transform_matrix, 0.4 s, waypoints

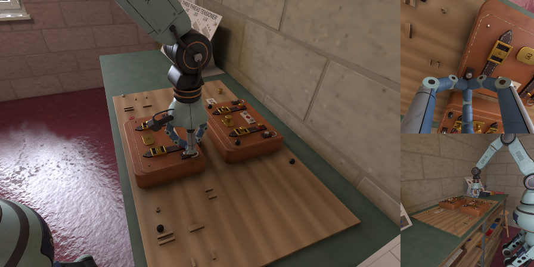R 420 -88 98, 1 0 -100, 48 87 1, 0, tips 0 -8 132, 7 4 133, -7 4 132. Base. Camera 146 -437 503, 52 58 -63, 76 -65 3
matrix: -0.875 0.484 0.008 0.420 0.484 0.875 0.004 -0.088 -0.005 0.007 -1.000 0.098; gripper: 0.000; thumb: 0.000 -0.008 0.132; index: 0.007 0.004 0.133; middle: -0.007 0.004 0.132
base: 0.000 0.000 0.000

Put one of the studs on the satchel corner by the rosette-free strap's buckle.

matrix: -0.899 0.433 0.065 0.547 0.432 0.902 -0.023 -0.173 -0.069 0.007 -0.998 0.092; gripper: 0.023; thumb: 0.000 -0.020 0.132; index: 0.016 0.009 0.132; middle: -0.017 0.010 0.132
